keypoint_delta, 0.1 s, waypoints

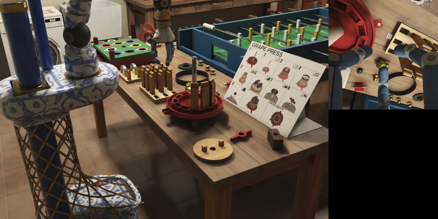R -16 483 1444, 1 100 0, -35 0 94, 40, tips 0 -28 146, 24 14 146, -24 14 147. Base. Camera 707, -2 45 89, 100 4 0

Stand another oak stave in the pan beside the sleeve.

R500511556489500494507499508t500500500i500500500m500500500 B500500500
